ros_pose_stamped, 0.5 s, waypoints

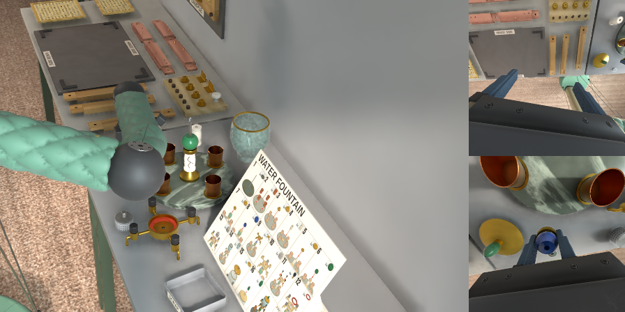R 570 97 73, 0 0 -100, 26 -96 0, 37. L 518 636 477, 0 0 -100, 0 -100 0, 110. Base. Camera 631 -1426 1185, 12 80 -58, 99 -11 5
right_pose: {position: {x: 0.5700, y: 0.0971, z: 0.0726}, orientation: {x: 0.991, y: 0.133, z: -0.001, w: 0.000}}
right_gripper: {position: 0.0369}
left_pose: {position: {x: 0.5180, y: 0.6364, z: 0.4768}, orientation: {x: 1.000, y: 0.000, z: -0.001, w: 0.000}}
left_gripper: {position: 0.1100}
base: {forward: 0.0000, left: 0.0000, turn_left: 0.000}

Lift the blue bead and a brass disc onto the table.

right_pose: {position: {x: 0.5542, y: 0.0988, z: 0.0179}, orientation: {x: 0.991, y: 0.133, z: 0.000, w: 0.000}}
right_gripper: {position: 0.0272}
left_pose: {position: {x: 0.5181, y: 0.6360, z: 0.4774}, orientation: {x: 1.000, y: 0.000, z: 0.000, w: 0.000}}
base: {forward: 0.0002, left: 0.0005, turn_left: 0.000}
